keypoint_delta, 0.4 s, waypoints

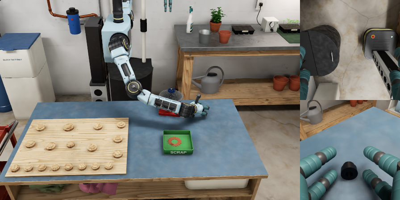R 320 998 1356, 57 44 70, 78 0 -63, 34, tips 19 -25 131, 19 25 131, -19 26 131, -19 -26 131. L 137 633 2153, 0 100 0, -1 0 -100, 112, tips 19 66 131, 19 -66 131, -19 -66 131, -19 66 131. Base. Camera 1031, 0 57 82, 100 0 0

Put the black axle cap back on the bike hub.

R501503499501494502495495509t500502500i500496500m500496499r500505499 L500500500 B500500500
